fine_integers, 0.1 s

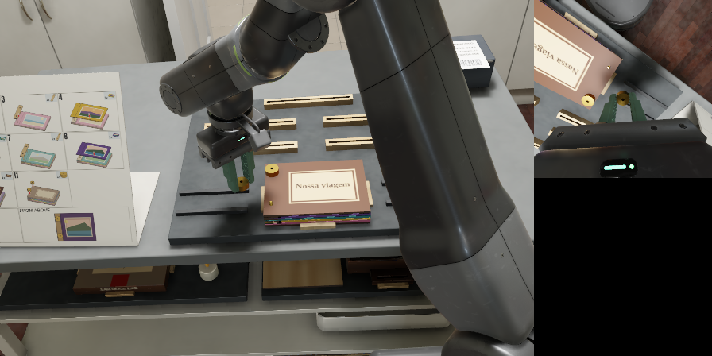R 455 305 967, 0 0 -100, -60 80 0, 22. Base. Camera -198 222 1586, 72 4 -69, -2 -100 -8
45517,30484,96682,-9865,29815,63,2217,0,0,0

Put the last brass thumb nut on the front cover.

45093,29840,96821,-15683,27236,56,0,0,2,-2
